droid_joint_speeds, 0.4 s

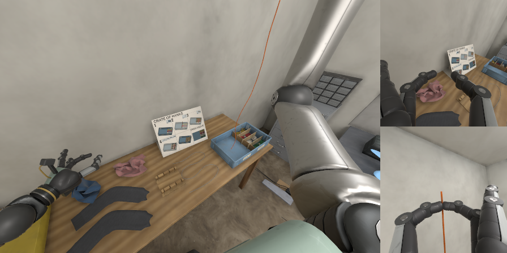R joints 91 34 1 86 -19 -58 111, 598 -529 1093, 81 -36 46, -40 -92 -2, 0, tips 0 -10 129, 23 88 140, 0 4 130, -23 86 142. L joints -11 37 16 132 -41 -18 146, 556 236 398, 85 -48 -21, -49 -87 0, 28, tips 0 24 145, 23 -103 129, 0 -22 147, -23 -102 129. Torso joints 881. Base. Camera 135 -29 818, 72 -25 -64, -33 -94 0

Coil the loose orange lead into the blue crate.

[0.04, 0.02, -0.10, -0.17, 0.12, 0.13, -0.06, 1.00, 0.000, 0.000, 0.000, 0.000, 0.000, 0.000, 0.000, 0.000, 0.000, 0.000, 0.000, 0.000, 0.00, 0.00, 0.00, 0.00, 0.00, 0.00, 0.00, 0.78, 0.000, 0.000, 0.000, 0.000, 0.000, 0.000, 0.000, 0.000, 0.000, 0.000, 0.000, 0.000, 0.000, 0.000, 0.000, 0.000]
